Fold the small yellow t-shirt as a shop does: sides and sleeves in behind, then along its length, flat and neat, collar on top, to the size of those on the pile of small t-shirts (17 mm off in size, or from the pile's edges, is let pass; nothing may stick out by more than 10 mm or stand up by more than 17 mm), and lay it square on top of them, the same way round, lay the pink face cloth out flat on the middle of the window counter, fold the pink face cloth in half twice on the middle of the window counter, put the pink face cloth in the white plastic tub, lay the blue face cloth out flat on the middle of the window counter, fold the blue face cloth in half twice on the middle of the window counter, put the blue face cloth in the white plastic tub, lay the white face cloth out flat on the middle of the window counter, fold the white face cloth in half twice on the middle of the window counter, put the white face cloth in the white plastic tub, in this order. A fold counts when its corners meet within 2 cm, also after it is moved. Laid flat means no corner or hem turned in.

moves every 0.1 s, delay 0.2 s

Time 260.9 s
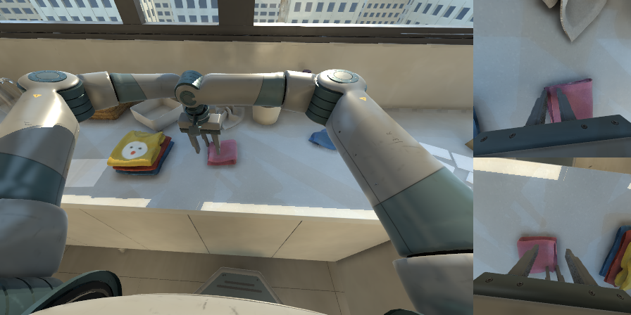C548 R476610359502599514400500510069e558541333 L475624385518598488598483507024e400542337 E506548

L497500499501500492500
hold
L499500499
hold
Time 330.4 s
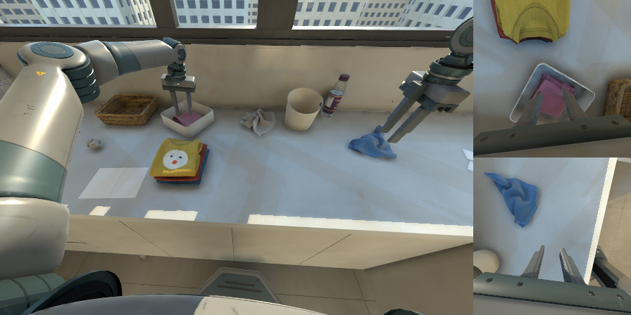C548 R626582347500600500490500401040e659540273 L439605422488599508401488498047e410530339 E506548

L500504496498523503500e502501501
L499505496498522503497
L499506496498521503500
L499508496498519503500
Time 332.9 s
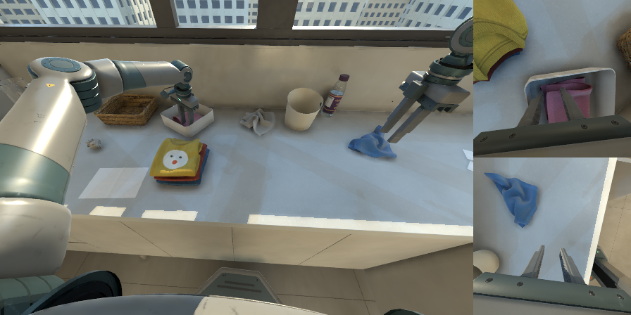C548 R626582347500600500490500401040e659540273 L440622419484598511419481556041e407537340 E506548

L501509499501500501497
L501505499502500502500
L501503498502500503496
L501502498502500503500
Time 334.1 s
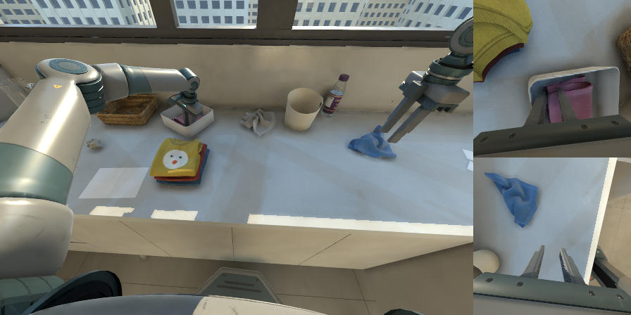C548 R626582347500600500490500401040e658540273 L441626419476596517421471554027e409538341 E506548

L498502498500500500509
hold
hold
hold
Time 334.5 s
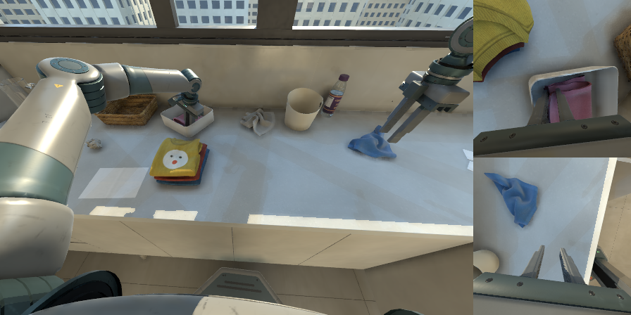C548 R626582347500600500490500401040e658540273 L441625419475595518422469554027e410538341 E506548

hold
L498496498499500500503
L498490498499500500504
L498485498498500497500
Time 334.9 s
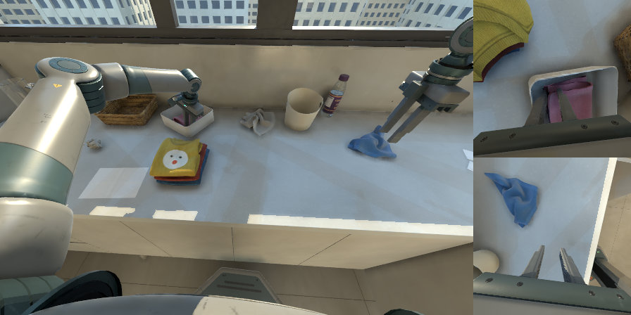C548 R626582347500600500490500401040e658540273 L441625419475595518422469554029e409537341 E506548

L497483497497500495500e497494498
L494483496496500493500e494494497
L492485494495500492500
L490489493495500492500
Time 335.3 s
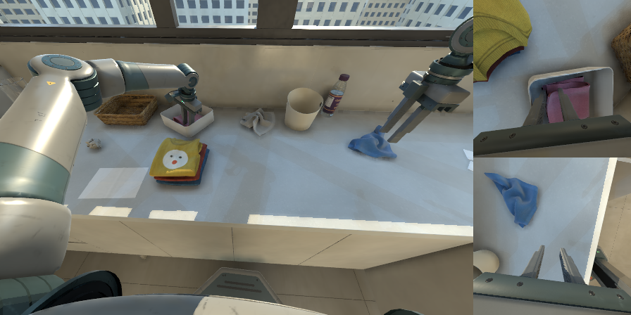C548 R626582347500600500490500401040e659540273 L441621419478596515421473555031e408536340 E506548

L490494493495500494500
L493497495497500496500
hold
hold
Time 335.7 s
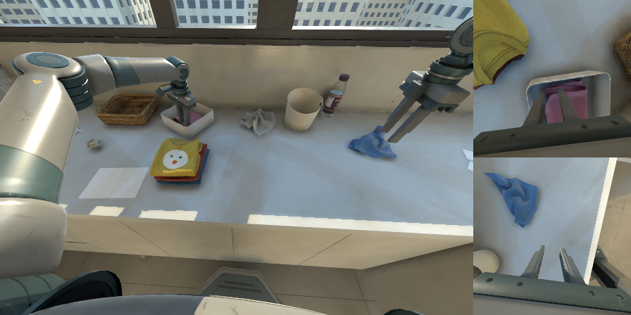C548 R626581347500600500490500401040e659540273 L438618417486599510419483556031e404534338 E506548

hold
hold
L500501496
L500502493
L501504491
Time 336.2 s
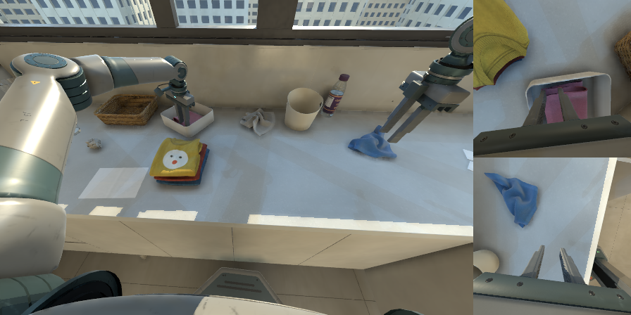C548 R626582347500600500490500401040e659540273 L438618417487599509419484556031e403535338 E506548

L501505491500500499500
L501508493
L500510496
L499512498
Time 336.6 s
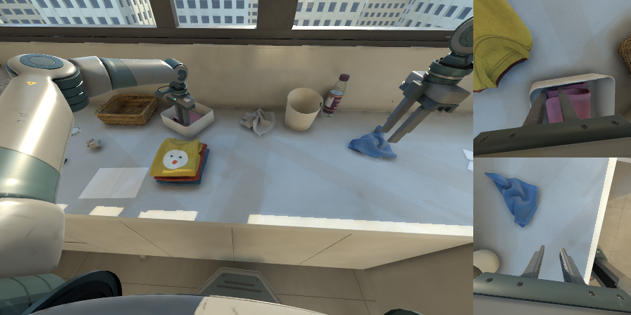C548 R626582347500600500490500401040e659540273 L438619414487599509419484556031e402535337 E506548

L499513499
L499512499
L499511499500500500496
L500507498501500501500
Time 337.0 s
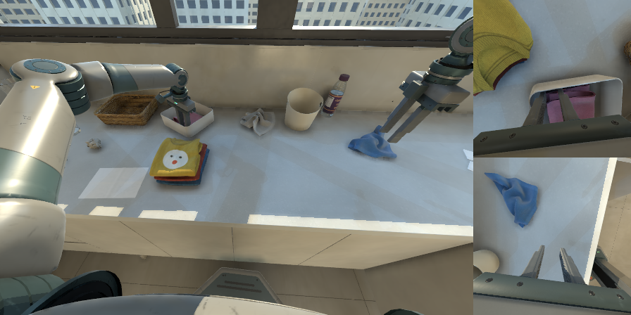C548 R626582347500600500490500401040e659540273 L438624414488599509419485556031e401537337 E506548

L500503498502500503497
L501500498502500504500
L501499498503500504496
L501500498503500504500
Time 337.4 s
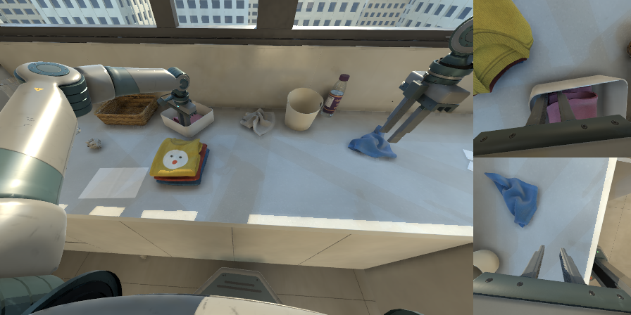C548 R626582347500600500490500401040e659540273 L438626414486598510419483556024e401538338 E506548

L501500498503500505500
hold
L500500498501500502500
hold
